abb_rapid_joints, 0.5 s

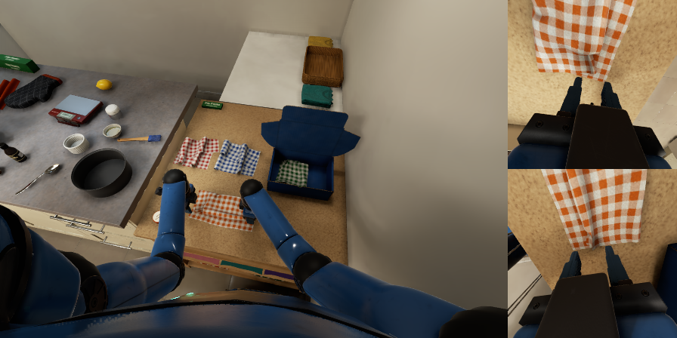R joints -36 20 62 0 -82 -49, 456 60 64, 0 0 -100, 100 -9 0, 44. L joints 16 9 76 0 -85 -112, 470 329 58, 0 0 -100, -100 10 0, 36. Torso joints 835. Base. Head 7 56. Camera 101 9 948, 55 7 -83, 12 -99 0
T_ROB_R: MoveAbsJ [-36.1,19.6,62.2,0.2,-81.7,-48.6], vmax, fine, tool0;
T_ROB_R: g_MoveTo 44.2;
T_ROB_L: MoveAbsJ [16.2,8.8,76.2,0.1,-84.8,-111.8], vmax, fine, tool0;
T_ROB_L: g_MoveTo 36.1;
Set_torso [834.5];
Set_base [0.0,0.0,0.0];
Set_head [6.8,56.1];

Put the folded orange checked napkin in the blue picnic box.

T_ROB_R: MoveAbsJ [-36.2,19.7,62.1,0.1,-81.7,-48.6], vmax, fine, tool0;
T_ROB_L: MoveAbsJ [13.9,8.0,77.2,0.1,-85.0,-109.5], vmax, fine, tool0;
Set_base [-0.1,15.2,0.0];
